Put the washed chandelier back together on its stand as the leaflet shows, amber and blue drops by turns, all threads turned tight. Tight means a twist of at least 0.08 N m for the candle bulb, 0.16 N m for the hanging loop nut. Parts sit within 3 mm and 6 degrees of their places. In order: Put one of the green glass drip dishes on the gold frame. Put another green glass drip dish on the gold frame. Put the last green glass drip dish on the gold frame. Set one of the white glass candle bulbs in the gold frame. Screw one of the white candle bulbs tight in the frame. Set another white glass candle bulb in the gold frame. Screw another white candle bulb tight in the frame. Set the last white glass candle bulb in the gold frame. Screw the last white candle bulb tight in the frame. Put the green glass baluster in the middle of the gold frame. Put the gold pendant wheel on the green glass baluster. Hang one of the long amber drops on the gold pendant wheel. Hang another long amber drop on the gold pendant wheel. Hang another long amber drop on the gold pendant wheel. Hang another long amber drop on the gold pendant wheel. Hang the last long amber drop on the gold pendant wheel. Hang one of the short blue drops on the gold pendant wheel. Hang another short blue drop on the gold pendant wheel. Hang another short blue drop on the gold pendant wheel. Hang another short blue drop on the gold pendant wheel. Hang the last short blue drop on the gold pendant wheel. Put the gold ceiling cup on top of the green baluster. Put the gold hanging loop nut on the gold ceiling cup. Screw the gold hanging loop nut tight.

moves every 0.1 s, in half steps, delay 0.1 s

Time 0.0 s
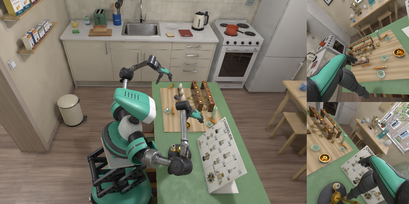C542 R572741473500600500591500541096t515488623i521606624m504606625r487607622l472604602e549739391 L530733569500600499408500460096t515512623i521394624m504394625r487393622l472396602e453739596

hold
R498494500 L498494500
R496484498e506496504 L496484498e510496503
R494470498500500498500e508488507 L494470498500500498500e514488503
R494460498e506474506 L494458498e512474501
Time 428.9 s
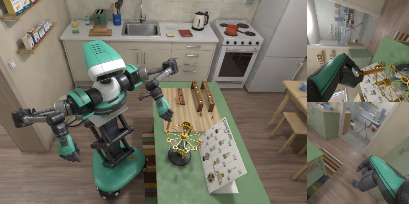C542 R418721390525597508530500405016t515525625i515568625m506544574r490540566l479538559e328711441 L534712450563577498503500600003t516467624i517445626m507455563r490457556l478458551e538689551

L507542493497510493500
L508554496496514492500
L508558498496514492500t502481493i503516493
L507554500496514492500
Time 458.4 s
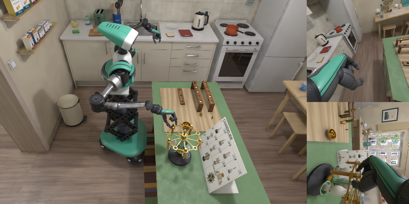C542 R545755479545569444583490554018t515523624i515570626m507543574r490540566l479539559e420720486 L517722712515596478416500446016t515475624i515431626m506457574r490460566l478461559e420723732

R488452524
R497460541
R508484557
R524506577502502500500
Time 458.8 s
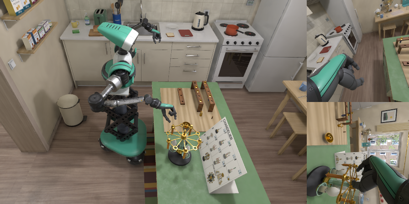C542 R544747485545569444583490554018t515523624i515570626m507543574r490540566l479539559e419720487 L516722712515596478416500446016t515475624i515431626m506457574r490460566l478461559e421724732

R538520589505504503500
R549528597510508508500
R558532598516512511500
R562532597520516513500
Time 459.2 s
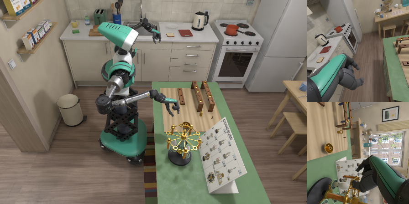C542 R553753506539575446587491549018t515523624i515570626m507543574r490540566l479539559e439718480 L516722712515596478416500446016t515475624i515431626m506457574r490460566l478461559e421724732

R565530592523518514500
R567528592525518516500e643474507
R568526590527518514500e640472522
R570524589527520514500e630470534
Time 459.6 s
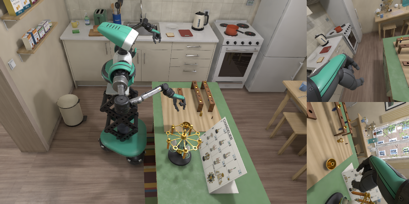C542 R566759525523587456593493536018t515523624i515570626m507543574r490540566l479539559e467713481 L517721712515596478416500446016t515475624i515431626m506457574r490460566l478461559e421723732

R572526587526520512500
R576522586528520511500
R578522584530520509500
R578520584530520509500
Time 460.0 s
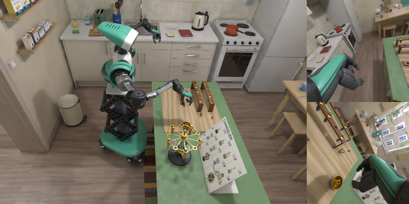C542 R581764543510595472598496521018t515523624i515570626m507543574r490540566l479539559e491710492 L517722712515596478416500446016t515475624i515431626m506457574r490460566l478461559e420723732

R577518582530520507500
R579516582529518505500e575504570
R581516579527518503500e568506573
R581512577527518503500e562510578
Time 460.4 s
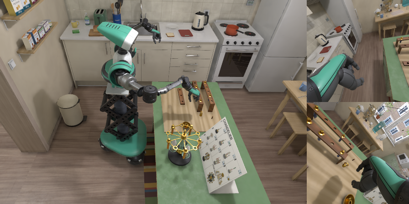C542 R594768559502599488600499509018t515523624i515570626m507543574r490540566l479539559e503711502 L516722712515596478416500446016t515475624i515431626m506457574r490460566l478461559e421723732

R578510574525518502500e555516580
R570508563522514500500e546516575
R558508551518512499500
R545502535512508498500
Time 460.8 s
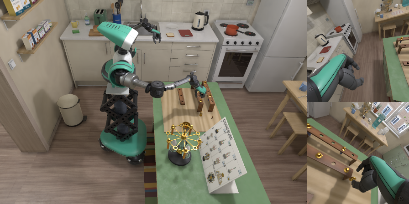C542 R610770575499600506600501497018t515523624i515570626m507543574r490540566l479539559e517714522 L517722712515596478416500446016t515475624i515431626m506457574r490460566l478461559e420723732

R530502523508504499500
R518498509504502497500
hold
hold
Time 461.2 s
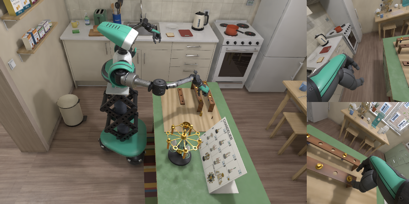C542 R614771579500600509600501494018t515523624i515570626m507543574r490540566l479539559e519715527 L517722712515596478416500446016t515475624i515431626m506457574r490460566l478461559e420723732

hold
hold
R500510500
R498522500
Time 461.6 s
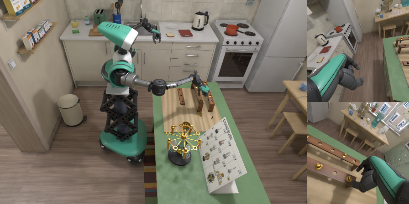C542 R614771579500600509600501494018t515523624i515570626m507543574r490540566l479539559e519716527 L516722712515596477416500446016t515475624i515431626m506457574r490460566l478461559e420723732

R498536500
R498542500502500498500
R498542500
R498538500
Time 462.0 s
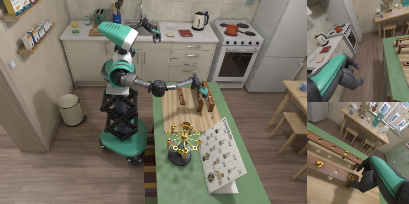C542 R614779579501600510600500494018t515523624i515570626m507543574r490540566l479539559e519719527 L517722712515596477416500446016t515475624i515431626m506457574r490460566l478461559e420723732

R500528502
R500522502
R500510500
hold
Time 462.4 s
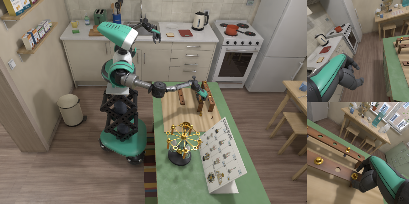C542 R614784579501600510600500494018t515523624i515570626m507543574r490540566l479539559e519722528 L517722712515596477416500446016t515475624i515431626m506457574r490460566l478461559e420723732

hold
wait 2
Rt500506500i500494500
hold
Ri500493500
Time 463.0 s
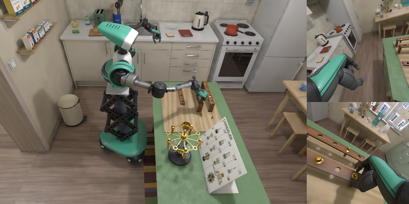C542 R614784579501600510600500494012t515527625i515566626m507543574r490540566l479539559e519722528 L517722712515596477416500446016t515475624i515431626m506457574r490460566l478461559e420723732

Rt500505500i501493500
Rt500504500i501493500
Rt500504500i501493500
Rt500505500i501493500
